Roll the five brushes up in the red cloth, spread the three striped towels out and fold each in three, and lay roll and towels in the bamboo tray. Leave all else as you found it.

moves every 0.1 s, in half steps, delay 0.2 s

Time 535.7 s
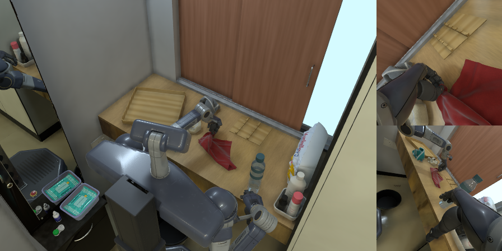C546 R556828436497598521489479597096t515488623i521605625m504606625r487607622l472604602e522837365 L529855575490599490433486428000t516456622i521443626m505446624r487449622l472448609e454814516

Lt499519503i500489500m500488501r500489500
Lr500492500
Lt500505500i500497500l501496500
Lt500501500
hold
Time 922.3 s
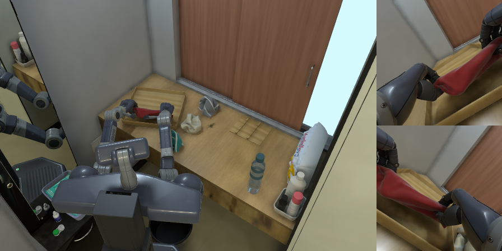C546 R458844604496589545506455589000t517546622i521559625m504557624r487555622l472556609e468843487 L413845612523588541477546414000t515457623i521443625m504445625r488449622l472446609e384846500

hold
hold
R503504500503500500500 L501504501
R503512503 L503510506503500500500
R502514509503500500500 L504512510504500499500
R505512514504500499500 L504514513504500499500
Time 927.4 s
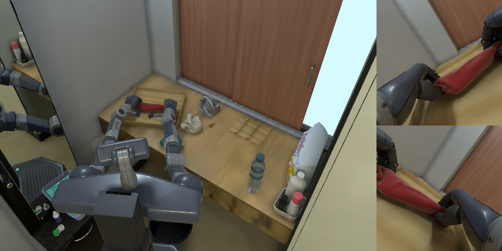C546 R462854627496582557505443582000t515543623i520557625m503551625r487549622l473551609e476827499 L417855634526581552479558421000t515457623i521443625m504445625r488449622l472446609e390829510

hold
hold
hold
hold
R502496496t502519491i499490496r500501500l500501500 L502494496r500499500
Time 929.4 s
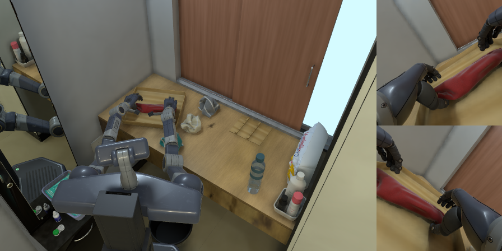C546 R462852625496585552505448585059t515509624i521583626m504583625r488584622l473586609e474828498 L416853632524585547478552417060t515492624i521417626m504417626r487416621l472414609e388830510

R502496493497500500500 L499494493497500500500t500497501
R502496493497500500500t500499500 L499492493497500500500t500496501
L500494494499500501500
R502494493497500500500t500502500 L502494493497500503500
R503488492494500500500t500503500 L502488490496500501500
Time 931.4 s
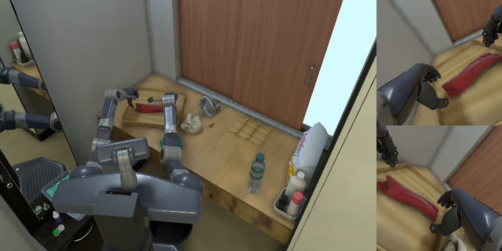C546 R463836613494597522506478597058t515510624i521583626m504583625r488584622l473586609e472815502 L412835622517597518475522406058t515490625i521417626m504417626r487416621l472414609e385816515

hold
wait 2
R502496496 L502496496
R502490496e500482503 L502490496e499486501
R502478496e500470503 L502476496e499472501
R500462497e503458503 L499462496e501460501
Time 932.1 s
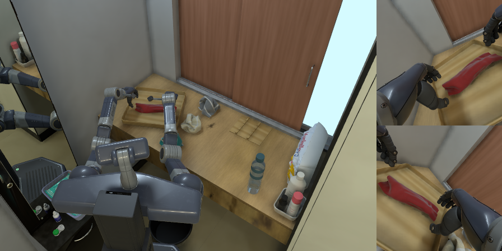C546 R463835613494598521506479598058t515510624i521583626m504583625r488584622l473586609e472814502 L412834621516597517475521405058t515490625i521417626m504417626r487416621l472414609e385815515

R502452496e504450504 L502452496e503452503
R502444496e504444504 L502444496e503444503
R502446496e504446504 L502448496e503446503
R502452496e503448503 L500452497e503448503
R502456496e503450503 L500454497e504450502
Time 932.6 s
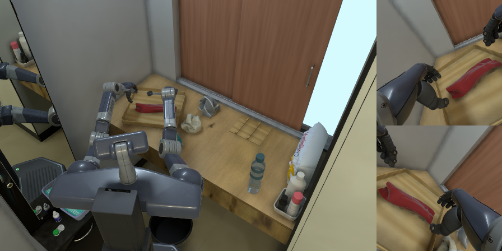C546 R463823613494597521506479598058t515510624i521583626m504583625r488584622l473586609e472802502 L412822621516597517475521406058t515490625i521417626m504417626r487416621l472414609e385803515

R500454497e506450503 L502452496e504450502
R502456496e506450503 L502454496e501452501
R502456496e503450503 L502456496e501452501
R502462496e503454503 L502462496e503456500
R502474496e504464502 L502474496e503464500
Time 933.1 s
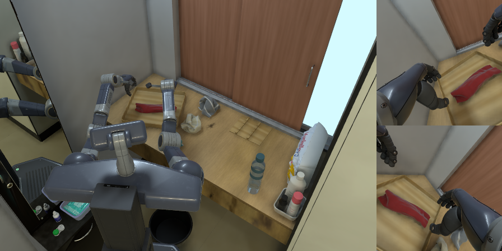C546 R463811613494598521506479598058t515510624i521583626m504583625r488584622l473586609e472790502 L412810621516597517475521406058t515490625i521417626m504417626r487416621l472414609e385790515

R502490496
L500498497
hold
hold
hold
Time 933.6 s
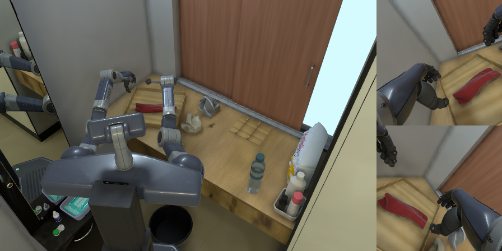C546 R463807613494597521506479598058t515510624i521583626m504583625r488584622l473586609e472786502 L412806621516597517475521405058t515490625i521417626m504417626r487416621l472414609e385786515

B500500499
B499499490
B497497474
B495495458
R509496495500500500500 B494493446
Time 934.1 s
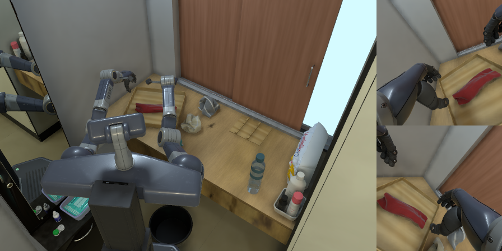C546 R467806612494598521508479597058t515510624i521583626m504583625r488584622l473586609e475786500 L416806622517597517473521406058t515490625i521417626m504417626r487416621l472414609e389786516

B493492439
B493493440
B494494447
B496495460
B497497477
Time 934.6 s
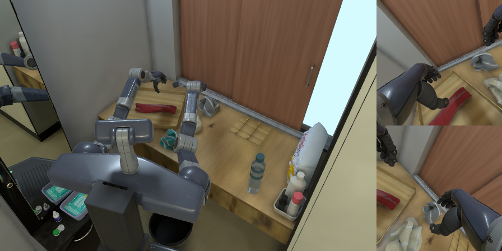C546 R512806597499598522528479594058t515510624i521583626m504583625r488584622l473586609e496786486 L464805618520597513454521414058t515490625i521417626m504417626r487416621l472414609e415786521

B499498489
B501497483
B503494467
B503490451
B504488443
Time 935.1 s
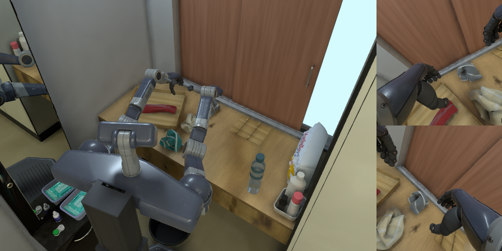C546 R529806589502598522537479591058t515510624i521583626m504583625r488584622l473586609e504786480 L483805614521597511446521419058t515490625i521417626m504417626r487416621l472414609e427786522

B504488442
B503490449
B502493463
B501497482
hold
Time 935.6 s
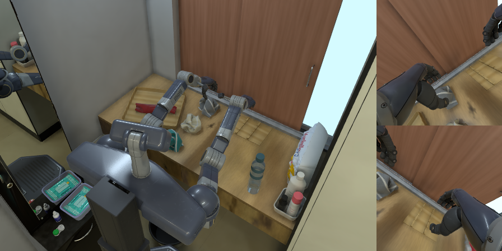C546 R571806567505598521554479581058t515510624i521583626m504583625r488584622l473586609e522786466 L531805600522597507430521431058t515490625i521417626m504417626r487416621l472414609e454786522

hold
hold
hold
hold
hold
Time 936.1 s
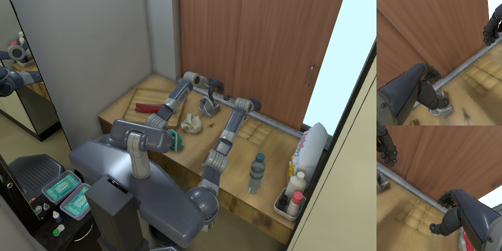C546 R573806565506598521555479581058t515510624i521583626m504583625r488584622l473586609e523786466 L533806599523597506430521432058t515490625i521417626m504417626r487416621l472414609e455786522

hold
hold
R481502485500492500500t500501500r500496500l500496500 L468502491499494501500t500496500i500504500m500503500r500504500l500504500
R466504474500482500500t500507500i500497500m500498500 L436504485498490504500
R458506468500478500500t500504500m500497500r500497500 L421506485498488504500t500499500i500500499m500501500
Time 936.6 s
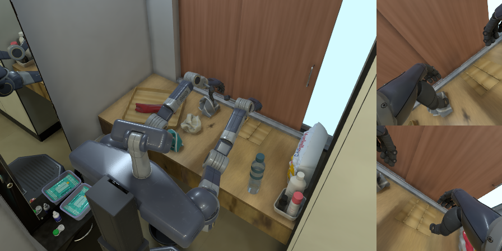C546 R573806565506598521555479581058t515510624i521583626m504583625r488584622l473586609e521788465 L533805599523597506430521432058t515490625i521417626m504417626r487416621l472414609e454789522

R459504470500480500500t500507500i500497500m500498500r500498500 L421504485497488506500t500493499i500503499m500503499
R460506471500480500500t501514498i500492499m500495499 L424506485497488506500t500499500i500501500m500501500
R462506470501478501500t500503500i500498500m500499500 L426506486497488506500t500494499i500504500m500503499
R463506471500478503500t500496500i500501500 L428506487497490506500t500502500i500500501m501500500
R463506471499480501500 L431506487497490506500
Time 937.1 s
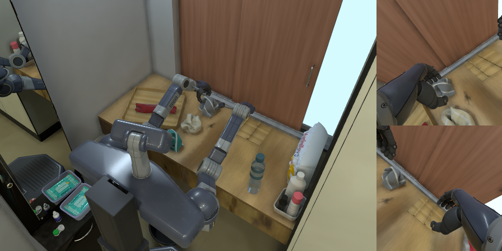C546 R561808557502597522538478590041t515522624i521577625m504579625r488580622l473582609e515799462 L512807596518598507438517424048t515484624i521421625m504421625r487420621l472418609e442803521

R462508473499482499500 L435508488497490506500m500499500
R462510473500486497500 L441508489497494506500
R463510474500486497500 L447508489495496507500
R466512474499486499500 L450510489495494507500
R464512476499486499500 L450510489497494506500
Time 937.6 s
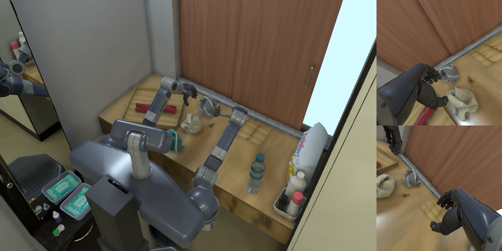C546 R551810550499597523522478595050t515515624i521579625m504580625r488580622l473582609e510807459 L494810593513599506443512419050t515485624i521421626m504421625r487420621l472418609e434809519

R463512474499486499500 L450510489497496506500
R463512474499486499500 L448510490497496506500
R463512474500486497500e481518488 L450510489497494506500
R465512473500486497500 L450508489497494506500
R465512473500488500500 L450508489497496506500
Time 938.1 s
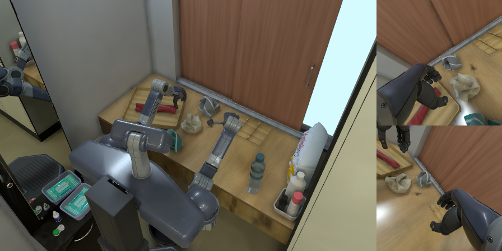C546 R540814544499598522508479597050t515515624i521579625m504580625r488580622l473582609e505814454 L479813591508600503447507415050t515485624i521421626m504421625r487420621l472418609e428814517

R464510476500488500500 L451510490497496506500
R464512476499486499500 L451510490497494506500
R464512476500486497500 L450510489497494506500
R467510476500486497500 L452508489497496506500
R480506483 L472504493
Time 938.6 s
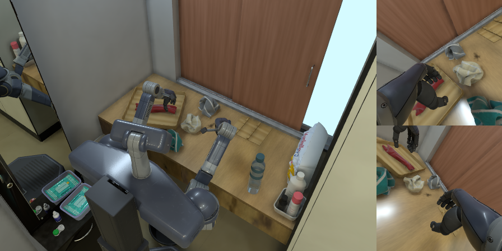C546 R531817538498598521497479598050t515515624i521580625m504580625r488580622l473582609e502819450 L466816589503600501451502413050t515485624i521421626m504421625r487420621l472418609e424816515

L493500495499498501500
hold
hold
R500498497 L500498497
hold
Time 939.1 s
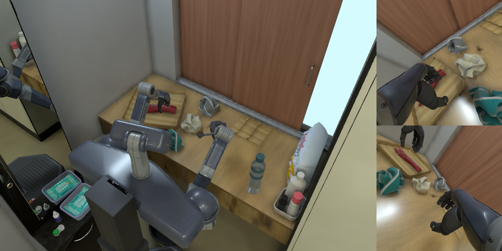C546 R527819535498598521490479597050t515515624i521580625m504580625r488580622l473582609e501821448 L460817588501600499453500412050t515485624i521421626m504421625r487420621l472418609e421818514

L500498497
R499498496
hold
L501498499
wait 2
L502502493501506499500t500495500i500506499m500505500r500505500l500505500
L503508492503514497500
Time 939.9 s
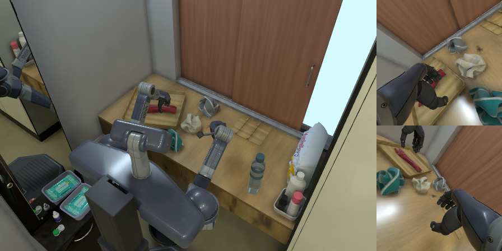C546 R526819535498598521491479597050t515515624i521580625m504580625r488580622l473582609e501821448 L460818588501600499453499412050t515485624i521421626m504421625r487420621l472418609e421817514

L502512490504518496500t500495500i500506500r500505500l500505500
L502512490503520494500t500496500i500504500m500505500r500505500l500505500
L502514490505522493500t500496500r500505500
L502516490505524493500t500501500i500501500m500499500
L503518489505526493500t500494499i500504500m500501500e485510489
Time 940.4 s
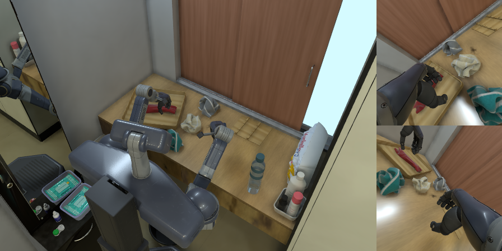C546 R526819535498598521491479597050t515515624i521579625m504580625r488580622l473582609e501821448 L461821586505600501441504420037t515480624i521428625m504427625r487427621l472425609e420821511

L503518489505526493500t500498500i500501500
L503520489505528493500t500492499i500503500m500503500
L505520487506530492500t500501500i500499500m500501500
L505520487506530492500
L503522489505530493500t500503501
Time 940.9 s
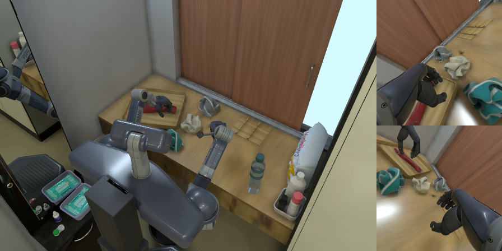C546 R526819535498598521491479597050t515515624i521580625m504580625r488580622l473582609e501821448 L462826584512599504422512438029t515474624i521431625m504429625r487429621l472427609e417824508

L503522489505530493500
L504522486506530492500
L504522486505532490500
L503522489505532490500
L505520490506530492500
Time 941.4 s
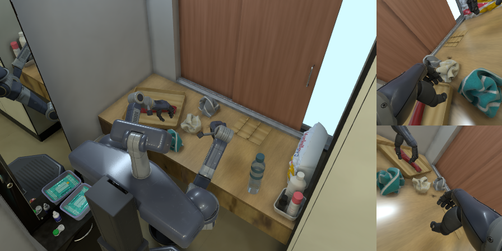C546 R526819535498598521491479597050t515515624i521579625m504580625r488580622l473582609e501821448 L463833581521598504409521464032t515477625i521430625m504429625r487429621l472427609e415825507

L503520489505528493500
L503520489505528493500
L503518489505528493500
L505516490506526495500
L505516490506524495500
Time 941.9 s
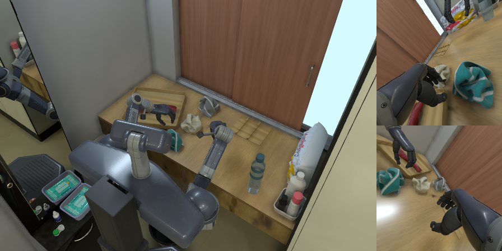C546 R526819535498598521491479597050t515515624i521580625m504580625r488580622l473582609e501821448 L464839579529596501405529492032t515477625i521430625m504429625r487429621l472427609e415823509

L503516489503522494500
L503514492503520494500
L502512493503518494500
L502510493503516497500
hold
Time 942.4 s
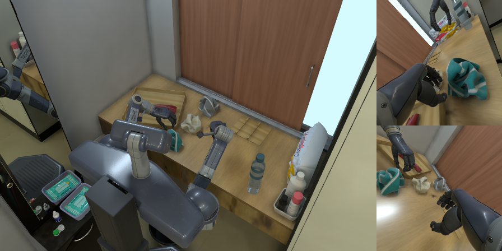C546 R526819535498598521491479597050t515515624i521580625m504580625r488580622l473582609e501821448 L466843577534594499407534512032t515477625i521430625m504429625r487429621l472427609e415821511

L502498496500502500500
L500498497
hold
L500500497
L500508497501500499500
L502518496500500497500
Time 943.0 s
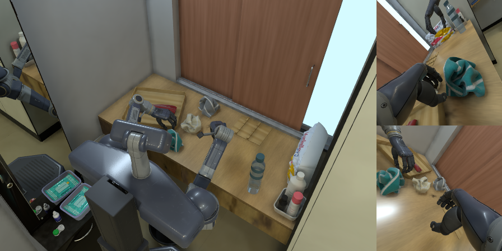C546 R526819535498598521491479597050t515515624i521580625m504580625r488580622l473582609e501821448 L466845577535593497408535519032t515477625i521430625m504429625r487429621l472427609e416819513

L504524496499500496500
L506526497499500496500
L504528496499500496500
L504530496500500494500
L504526496500500494500
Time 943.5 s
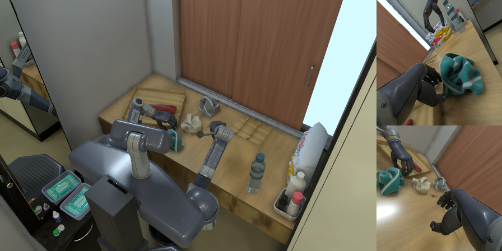C546 R526819535498598521491479597050t515515624i521579625m504580625r488580622l473582609e501821448 L467851576538592496410538519032t515477625i521430625m504429625r487429621l472427609e416820512

L504520496t500498500i500502500m500502500r500502500l500503500
L504510496t500493499m500501500r500505500l500506500
L506504495500500500500t501488497i500506499m500503499r500505500l500506500
L507504496t502481495i500510498m500505499r500505500l500505500
L506502497t502478492i500513496m500507498
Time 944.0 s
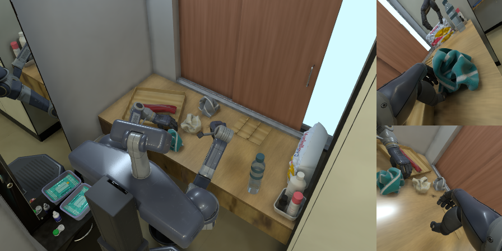C546 R526819535498598521491479597050t515515624i521580625m504580625r488580622l473582609e501821448 L468856576541591496411541519026t515472624i521432625m504431625r487433621l472431609e417821511

L504502496m500506499r500503500l500503500
L506504495t501490496i500507498m500505499r500503500l500504500
R501498499 L506506495r500503500
L506506495m500503500r500503500l500503500
L506508495t501493498i499507498m500503500r500503500l500503500
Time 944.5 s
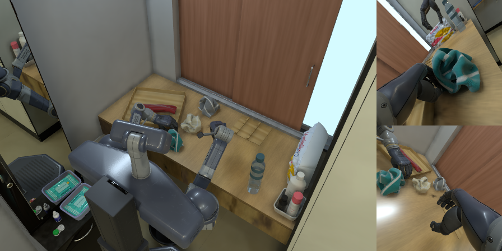C546 R526819535498598521491479597050t515515624i521580625m504580625r488580622l473582609e501821448 L469856576542591497411542519000t517452618i521443623m504439623r487438621l473436609e418821511

L507510493r500503500l500503500
L507510493t501492498i499508498m500503500l499503500
L507512493t501492497i500509498r500502500l499503500
L507514493t501491496i500510497m500503499r500502500l499503501
L507514493t501490495i500511496r500503500l499503501
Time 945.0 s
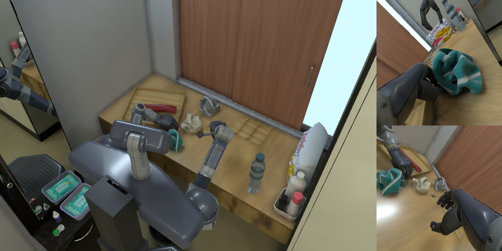C546 R526819535498598521491479597050t515515624i521580625m504580625r488580622l473582609e501821448 L471856576543590498411542519000t516451619i520442624m504443623r487442621l473440609e418821511

Lt502490496i499511496m500502499
Lr500502500
Li499511496m500502500l499501500
L503512494t502490495i500512496r500501500l499502500
L503508494m501503500r500501500
L502504496t502489495i499513496r500501500
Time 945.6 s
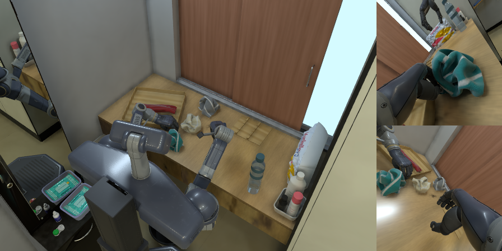C546 R526819535498598521491479597050t515515624i521580625m504580625r488580622l473582609e501821448 L471856576543590499412542520000t516450620i521443625m504445623r487446621l473443609e418822511

Lr500501500
Lm500503499r500501500l499502500
L500498497500500500500t502488495i499513495r500502500l499502500
Lt502487494
Li499514495m500503499
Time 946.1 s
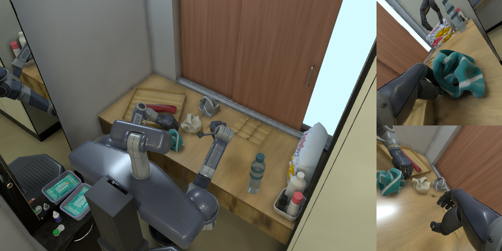C546 R527819535498598521491479597050t515515624i521580625m504580625r488580622l473582609e501821448 L472855576542591498411542520000t516450620i521443625m504446623r487447621l473445609e418821511

Lr500501500l500502500
hold
Lt502487494i500515494m500504499
L499496499
L494486500r500501500
L492474500t503486493l499502500
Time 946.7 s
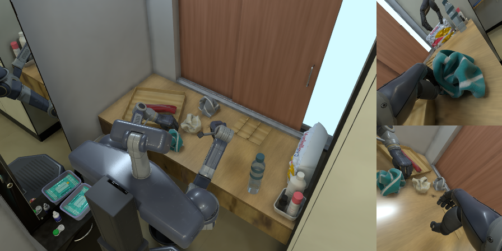C546 R527819535498598521491479597050t515515624i521579625m504580625r488580622l473582609e501821448 L472855576542591498411542520000t515450620i522444626m504447624r487449621l473446609e418821511

L489466499
L487464498l500501500
L489466499t502486493
L492472500
L496484498
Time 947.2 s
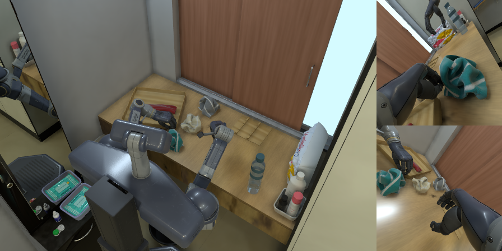C546 R526819535498598521491479597050t515515624i521580625m504580625r488580622l473582609e501821448 L468847576542591498411542519000t516450621i522444626m504448624r487450621l473448609e417820512

hold
hold
Lr500499500l500499500
Lt501495498i498509497m500501499
L503498497t500504501i499504499m500499500
Lt499507502i499502500m500498501
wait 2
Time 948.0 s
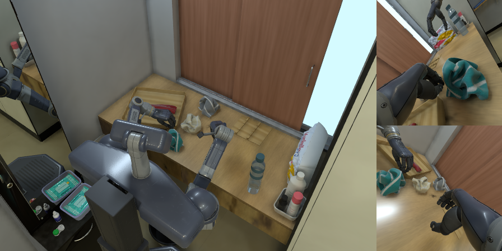C546 R526819535498598521491479597050t515515624i521579625m504580625r488580622l473582609e501821448 L468845577542591498411542519000t515451621i522444626m504447624r487449621l473447609e417820512

L497488494500490506500t500503500i500501499m500498500r500499500l499499500
L496474490500480508500t500512502i501491501m500490501r499490502l498490502
L495468488498478510500t500526502i501482501m500481501r499475502l498476502
L495470491498476510500t500531501i500472500m500478500r500471500l500475501
L496474490498476510500t500524500i499479499r501480499l502477498
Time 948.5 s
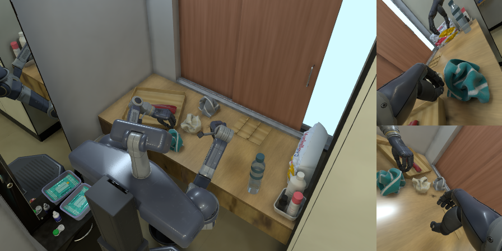C546 R526819535498598521491479597050t515515624i521579625m504580625r488580622l473582609e501821448 L467842576538592501408538511007t515463623i522441626m504440625r487443623l471442611e416824508

L498478489498478510500m500487500r501490499l501487498
L498480489497478508500m500492500r501494499l501493498
L499484487495476507500r500496499
L501490486495474507500i500499500
L502492485498476507500t501499500
